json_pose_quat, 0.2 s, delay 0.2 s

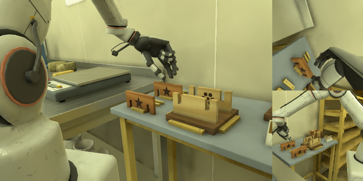R 723 -105 110, -30 -55 -78, 88 -47 -1, 42, tips 21 35 176, 34 98 178, 9 98 178, -14 57 93, -30 55 84. Base. Camera -116 -270 294, 90 34 -28, 33 -94 -9
{"arm": {"position": [0.723, -0.105, 0.110], "rotation": [0.168, 0.808, 0.488, -0.284], "gripper": 0.042, "thumb": [0.021, 0.035, 0.176], "index": [0.034, 0.098, 0.178], "middle": [0.009, 0.098, 0.178], "ring": [-0.014, 0.057, 0.093], "little": [-0.030, 0.055, 0.084]}, "base": [0.000, 0.000, 0.000]}

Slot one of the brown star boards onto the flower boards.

{"arm": {"position": [0.724, -0.104, 0.075], "gripper": 0.031, "thumb": [0.021, 0.041, 0.176], "index": [0.034, 0.092, 0.178], "middle": [0.009, 0.093, 0.178], "ring": [-0.014, 0.057, 0.094], "little": [-0.029, 0.055, 0.085]}}
